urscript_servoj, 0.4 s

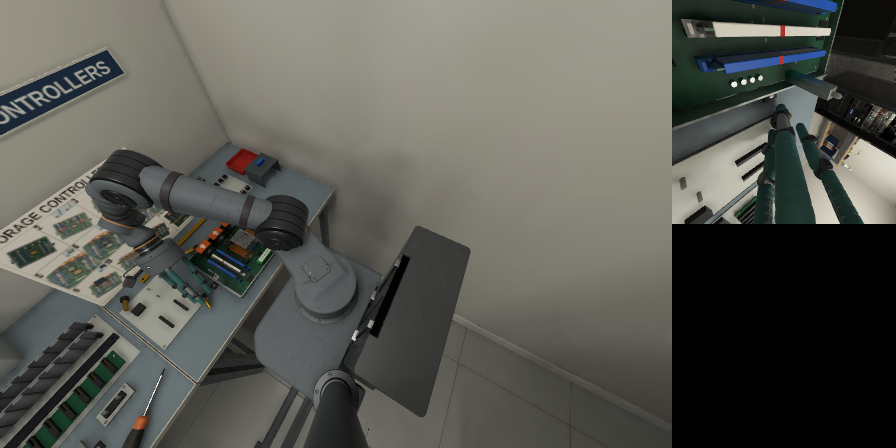R joints 22 -45 59 85 4 81 32, 425 176 28, -59 21 -78, -66 -68 32, 39. Torso joints 791. Base. Camera -28 110 751, 25 -44 -86, -87 -49 0
servoj([0.3804, -0.7916, 1.0378, 1.4787, 0.0729, 1.4179, 0.5672])
rq_move(178)
set_torso([0.791])
set_base([0.000, 0.000, 0.0000])

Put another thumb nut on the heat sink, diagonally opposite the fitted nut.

servoj([0.3870, -0.8015, 1.0362, 1.4929, 0.0887, 1.3934, 0.5665])
rq_move(217)
set_base([0.000, 0.000, -0.0001])
